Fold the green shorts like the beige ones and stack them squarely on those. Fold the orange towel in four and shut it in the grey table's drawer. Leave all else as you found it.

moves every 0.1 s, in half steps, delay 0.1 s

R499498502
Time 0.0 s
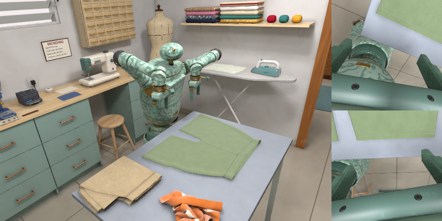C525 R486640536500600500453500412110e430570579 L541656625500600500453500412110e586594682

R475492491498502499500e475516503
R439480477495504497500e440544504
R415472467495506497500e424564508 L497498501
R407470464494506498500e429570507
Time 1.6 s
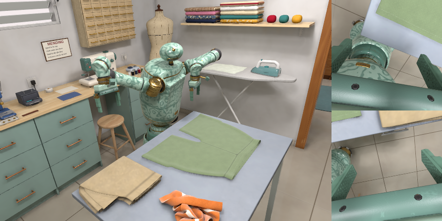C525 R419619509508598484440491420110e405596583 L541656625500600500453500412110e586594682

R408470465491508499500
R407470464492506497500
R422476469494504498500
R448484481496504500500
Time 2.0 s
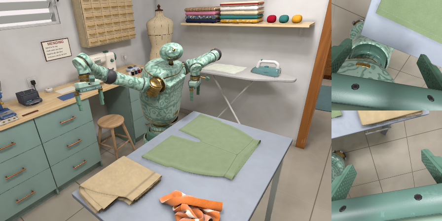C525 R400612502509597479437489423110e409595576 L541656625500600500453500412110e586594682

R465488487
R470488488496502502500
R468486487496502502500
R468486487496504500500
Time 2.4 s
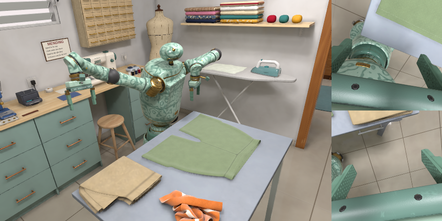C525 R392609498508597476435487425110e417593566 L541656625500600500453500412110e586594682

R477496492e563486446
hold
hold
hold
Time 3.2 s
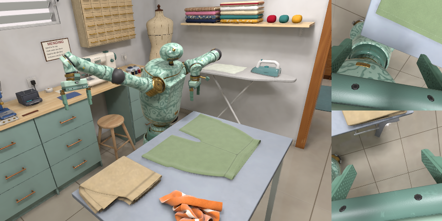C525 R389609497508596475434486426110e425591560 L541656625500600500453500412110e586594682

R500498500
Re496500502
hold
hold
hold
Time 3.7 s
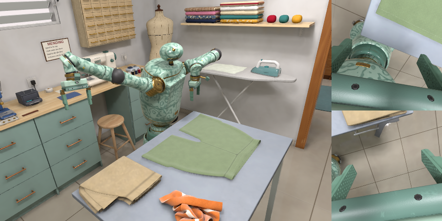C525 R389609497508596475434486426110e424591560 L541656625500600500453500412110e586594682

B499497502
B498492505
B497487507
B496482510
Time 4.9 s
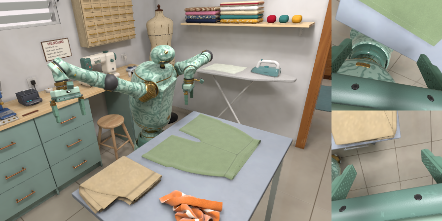C525 R393609462511596476444486418110e420591529 L528656607500600500464500407110e565594669

B491455526
B491456525
B491457524
B492458524
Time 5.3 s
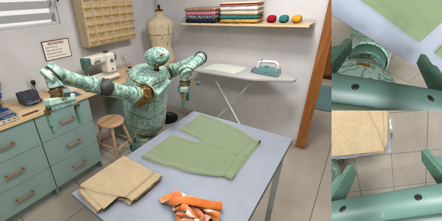C525 R397609441513596477450486414110e419591510 L521656596500600500471500404110e554594661

R501498503 B492460523
B493463520
B493467518
B494471517
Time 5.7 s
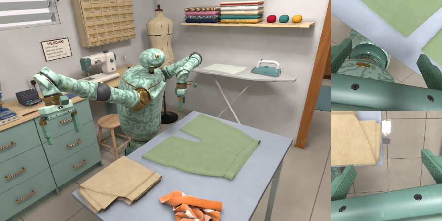C525 R401609426515596478455486412110e419591498 L516656588500600500477500403110e546594655

B495475514
B496480511
B496485509
B498490506
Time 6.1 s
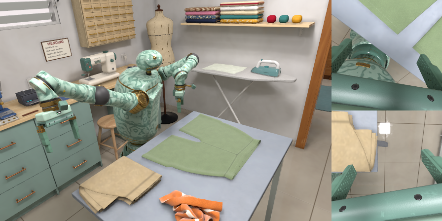C525 R405609415515596479459487410110e420591487 L513656581500600500481500402110e540594650

hold
hold
hold
hold
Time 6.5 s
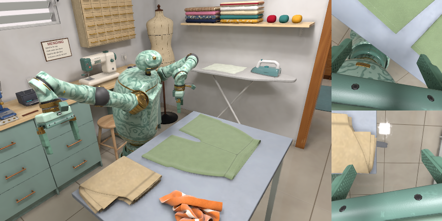C525 R406609414516596478459486410110e420591484 L513656581500600500481500402110e539594649

hold
hold
hold
hold
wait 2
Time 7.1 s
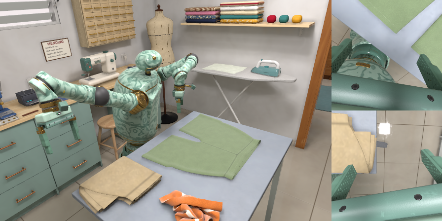C525 R406609414516596478459486410110e420591484 L513656581500600500481500402110e539594649

R496502502502500501500
R492508502504500505500
R485516502506500509500e497508498
R479524503507500514500e489512498
R472528503508500517500e491514496
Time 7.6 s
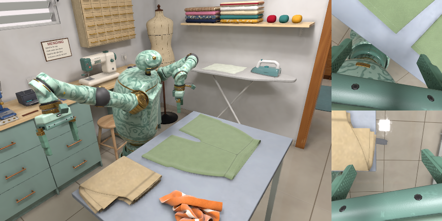C525 R404611414511598482460487409110e420593484 L513656581500600500481500402110e539594649

R468534506510500521500e494518491
R463536505514500526500e497520491
R460538507517498530500e498522489
R455536507517498532500e495524490
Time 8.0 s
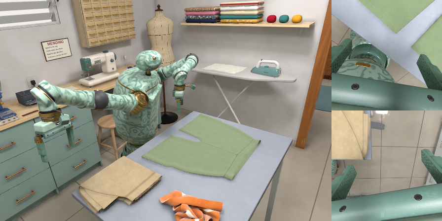C525 R397619415495599491462489408110e419597482 L513656581500600500481500402110e539594649

R455534507517498537500e496528488
R455526504517496540500e499530487
R457520504520496543500e504532486
R460510500517496547500e504534486
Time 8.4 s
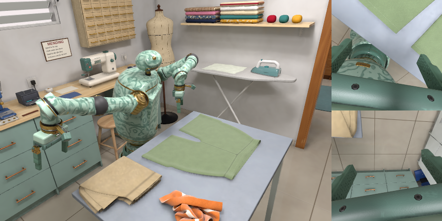C525 R388625416472596501467491406110e418602480 L513656581500600500481500402110e539595649

R463500498515494550500e505536484
R474486493513494554500e510538485
R489470488510496559500e516538482
R509456479503496562500e523538479
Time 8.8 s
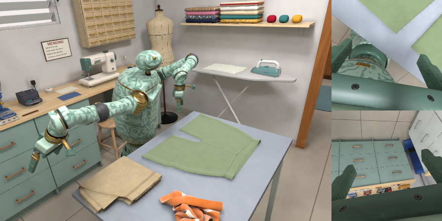C525 R381625415435576510474491404110e421611476 L513656581500600500481500402110e539594649

R539442468493496567500e533540478
R585424457479492574500e548546476
R644410450459484578500e565548473
R721404452434472581500
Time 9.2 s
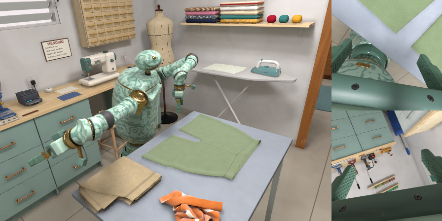C525 R393611408407536501488471405110e430620471 L513657581500600500481500402110e539595649

R794410472409452575500
R843430513393430560500
R862456568387412539500
R862490625392394516500
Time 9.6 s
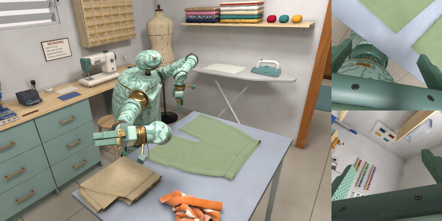C525 R448595404408482465536428441110e447628468 L513656581500600500481500402110e539594649

R848546657426378497500e624554522
R803616632487386494500e613546532
R722662573539420506500e589534531
R651680528563452512500e565524528
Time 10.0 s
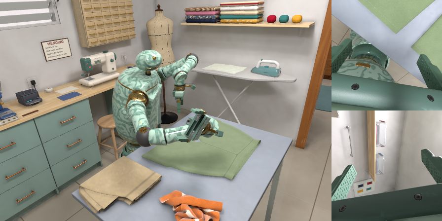C525 R520605432456454423550416521110e472640473 L513656581500600500481500402110e539594649

R614682518573466509500e558518528
R612686541577470490500e567510536
R626686581581472462500e585506550
R640662623582482436500e595496563
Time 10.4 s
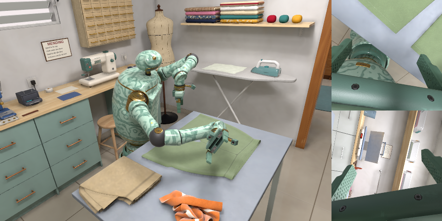C525 R548643438483496401549413495110e487644479 L513656581500600500481500402110e539594649

R643622651576492418500e592488571
R634580665571504415500e582480572
R624552670566510419500e571476571
R612530669564516427500e562474570
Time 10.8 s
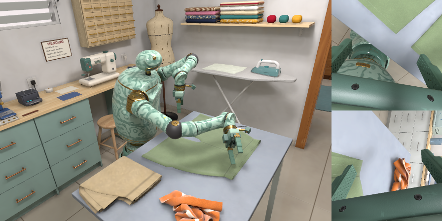C525 R578669467505550414502414450110e506642494 L513656581500600500481500402110e539594649

R600514666561518435500e552472567
R584504658557518444500e544470561
R570494647554518454500e534474558
R556488631548518462500e528476553
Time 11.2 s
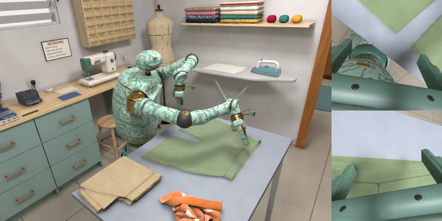C525 R600673502526575439459451423110e518636509 L513657581500600500481500402110e539594649

R544488616543516470500e521480545
R536488599537514476500e516482539
R526488578529510481500e512488529
R517488558521508485500e507490519
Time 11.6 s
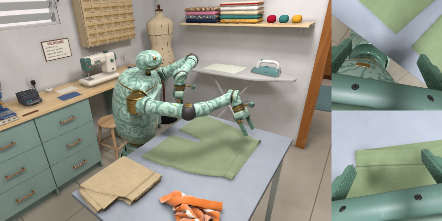C525 R610671526538583459442487420110e523632520 L513657581500600500481500402110e539594649

R508494536514504493500
R505498515507502497500
hold
R499498502
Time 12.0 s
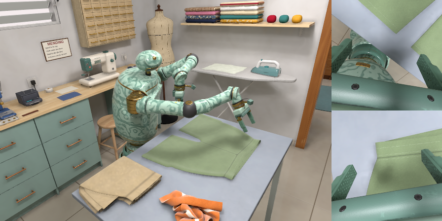C525 R613669535543584466438500421110e524630523 L513657581500600500481500402110e539594649

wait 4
R497498501
hold
R497500501
hold
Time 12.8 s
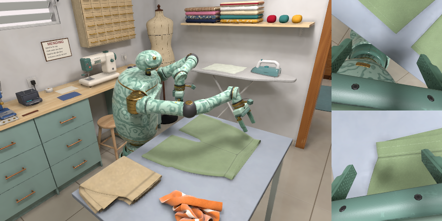C525 R613669535543584466438500421110e524630523 L513656581500600500481500402110e539594649

hold
R501506498500500500492 L526510526500508500492
R505512496500500500483 L552522552500518500483
R508516498 L566528564500522500500
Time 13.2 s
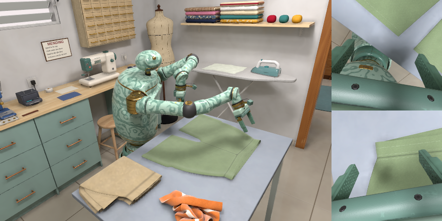C525 R613670534543584466438500421093e524631523 L517658584500600500477500403093e540596651

R508516498500500500492 L564528563500522500492
R506516494 L561526560500520500500
R506516494501500498492 L563526562501520498492e513546572
R505516496 L564526563501520498500e509550572
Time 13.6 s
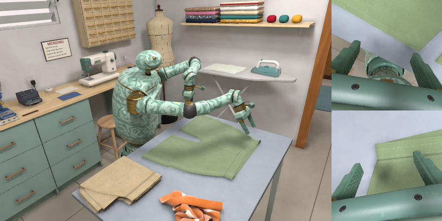C525 R615674533543584466438500421077e524632525 L531664597499600499462499408077e545605667

R505516496500500500491 L564528563501522498491
R505516496 L563526562501522498500
R508516495502500501492 L563526562501520498492
R508514495 L563526562501520498500
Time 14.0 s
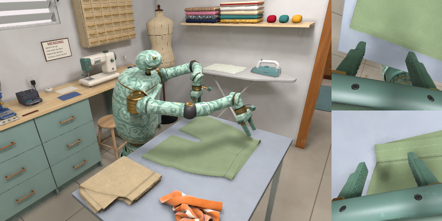C525 R616678533543584466438500421060e525634526 L545670610500600499447499415060e546615682

R505514496 L558524558500520500500
L536514537
R500502500 L513504513501504498500
hold
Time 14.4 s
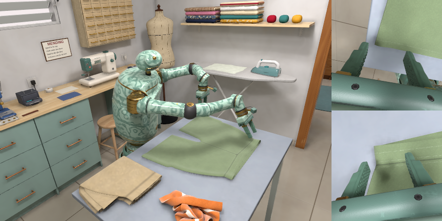C525 R617680532542584467438500421060e525635528 L555674620500600499438499421060e544623693

hold
hold
hold
R498498499 L497498498
hold
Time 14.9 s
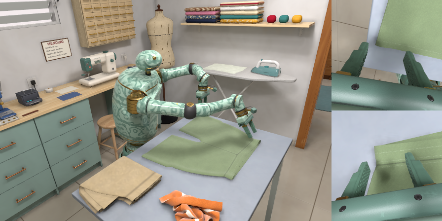C525 R617680532542584467438500421060e525635528 L555674620500600500438500421060e544622692

hold
hold
R507514497 L499528497
R513530491 L499558494e504548493
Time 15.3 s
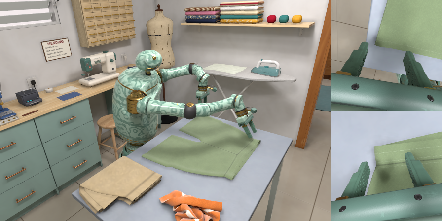C525 R618680532543584467438500421060e525635528 L555674620500600500438500421060e544622692

R516540489 L500574493
R515536491 L502568494500500500500
R508526495 L499548497
R501518498 L498526499
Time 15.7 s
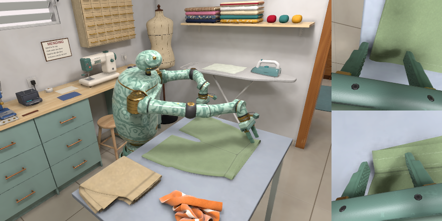C525 R621689530542584467438500421060e526638536 L555690618500600500438500421060e545634691

R498516499 L498516499
R498514499 L500514500
R498512499 L500510500
hold
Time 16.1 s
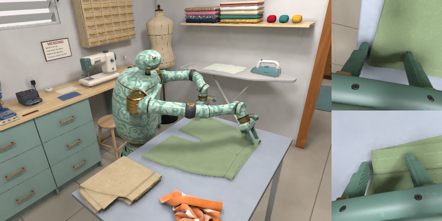C525 R621690530543584466438500421060e526639537 L555692618500600499438500421060e545635691

hold
R499508497503500499493 L498504499503500499493
R496504495503500499487 L496502495503500499487
R494502494 L494502494
